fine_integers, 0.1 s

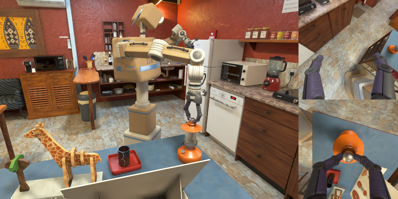R 504 -417 230, -1 1 -100, 84 -55 -1, 22, tips 0 -20 145, 0 19 146. L 364 330 472, 65 -20 -73, -10 -98 18, 126, tips 0 75 146, 0 -74 147. Base. Camera 669 -1259 614, -41 86 -32, 90 43 0
50416,-41679,23039,-27564,-14923,37,2214,0,-1962,14545,0,1912,14598,36364,32999,47193,27461,-421,10329,12610,0,7457,14601,0,-7406,14654,0,0,0

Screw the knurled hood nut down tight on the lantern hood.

50522,-41662,23024,-30386,-7679,31,715,0,-1462,14445,0,1212,14398,36370,32985,47246,27463,-422,10323,12610,0,7458,14600,0,-7410,14652,5,2,2
